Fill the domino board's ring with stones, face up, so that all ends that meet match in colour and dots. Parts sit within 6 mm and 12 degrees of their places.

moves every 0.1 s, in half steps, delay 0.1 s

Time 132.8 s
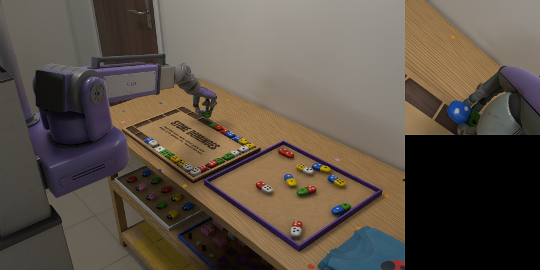C530 R489706660500600500580500560024t515527622i524566623m506566623r492529565l484531556e458648619

hold
hold
R499506497
R500516496500502500500
R500524496500504500500
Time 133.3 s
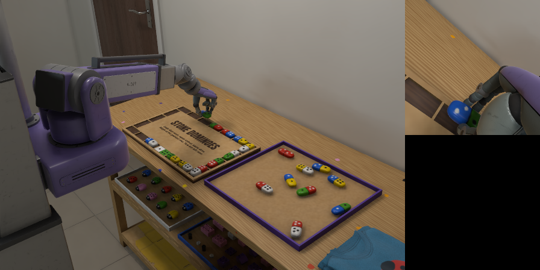C530 R489706660500600500580500560024t515527622i524566623m506566623r492529565l484531556e458648619

R499524497
R499518497
R501508498
R501502498
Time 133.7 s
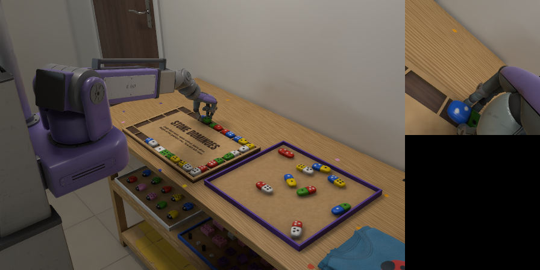C530 R489711660500600500581500559024t515527622i524566623m506566623r492529565l484531556e458653619

hold
hold
R498498499t501506498i499496499m500498499r500500499
Rt500501500i500501500m500501500r500500501l500500501
Rt500499500r499500500l500500499
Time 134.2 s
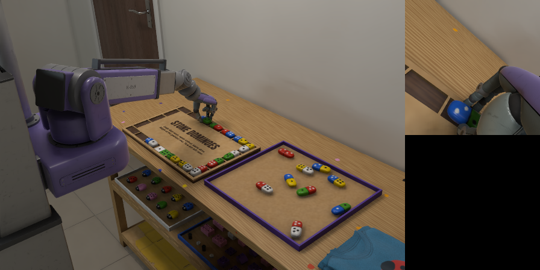C530 R489712660500600500581500559025t515527622i524566623m506567622r492529565l484531556e458653619

Rr500500499l500500499
R501490498t500499500i500501500m500501500r500500499l501500500
R501480498t500498500i500502500m500502500r501500500l500500501
R507462492t500495500i500507500m500506500r500501504l500499505
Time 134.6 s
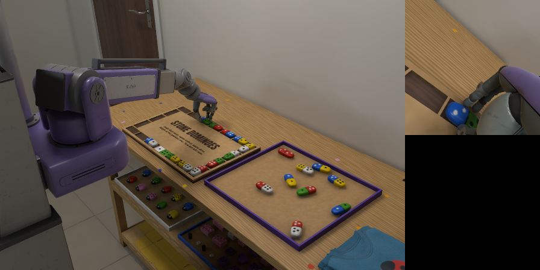C530 R489711660500600500581500559027t515526622i524567623m506568623r492528565l483531555e458653619

R516446484t500493500i500509500m500508500r499501506l499500508
R533448464499498497500t500495500m500506500
R553458445499496497500r500501503l499502509
R575478425498494499500r500501503
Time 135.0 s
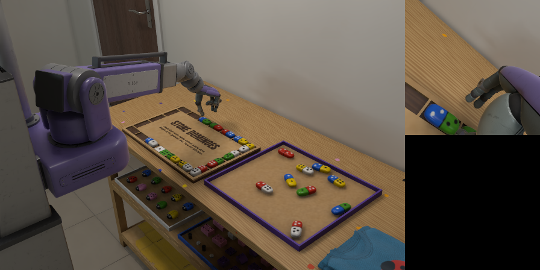C530 R494701655501600499580500560042t515519622i524576623m506576623r491529571l482530563e460645616

R589492412496492498500i500500499r500501503
R595498404497492496500r500501503l500501504
R597498400497492496500i500499500r500501503
R596498402496492498500
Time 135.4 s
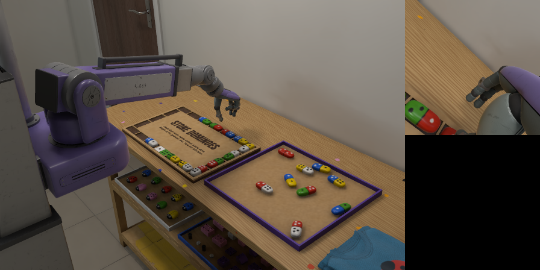C530 R512700636502600498577500564043t515519622i524576623m506576623r492531576l482532569e475643600

R599498401496492498500
R599498401497492496500
R597498400496492495500
R596498402496492495500
